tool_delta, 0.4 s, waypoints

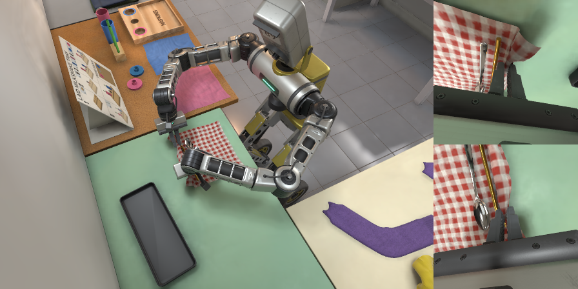R -169 988 667, 15 93 -33, -92 0 -40, 7. L -114 988 539, -15 93 33, -92 0 -40, 7. Base. Camera 1022, -1 83 55, 100 1 0

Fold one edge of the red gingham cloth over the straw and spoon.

R501459494500500500499 L498458494500500500499 B500500500
